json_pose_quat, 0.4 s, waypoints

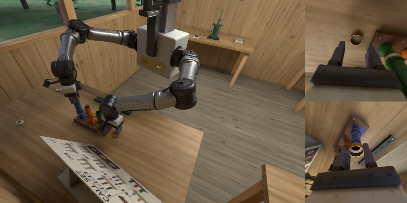R 612 -98 173, 0 0 -100, -56 -83 0, 34. L 561 130 61, 0 0 -100, 21 -98 0, 52. Base. Camera 825 552 692, -61 -43 -67, -62 78 6
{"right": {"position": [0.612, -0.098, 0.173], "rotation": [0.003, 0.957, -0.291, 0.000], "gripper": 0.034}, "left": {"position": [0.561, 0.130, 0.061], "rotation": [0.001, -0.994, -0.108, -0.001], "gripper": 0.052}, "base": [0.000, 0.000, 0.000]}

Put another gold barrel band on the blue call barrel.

{"right": {"position": [0.612, -0.097, 0.151], "gripper": 0.029}, "left": {"position": [0.561, 0.130, 0.059], "rotation": [0.002, -0.994, -0.110, 0.001]}, "base": [0.000, 0.000, 0.001]}
